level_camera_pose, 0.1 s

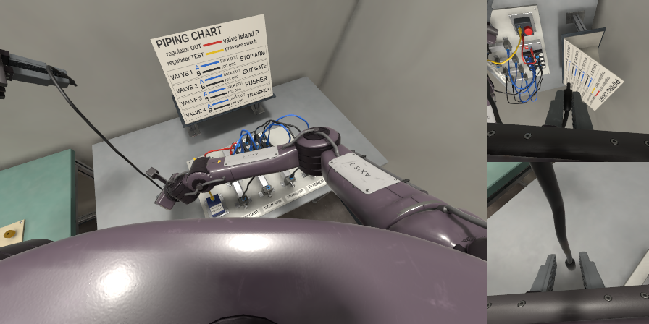R -291 620 202, -63 75 20, 35 4 94, 32. L -383 241 326, 50 72 49, -37 -33 87, 11. Base. Head 0 62. Camera 1564, 0 88 47, 100 0 0
R427655301437575520535504594032 L404560332550572549463467587011 B500500500 E500500

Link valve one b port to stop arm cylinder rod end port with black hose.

R427655301437575520535504594000 L404560332550572549463467587000 E499500
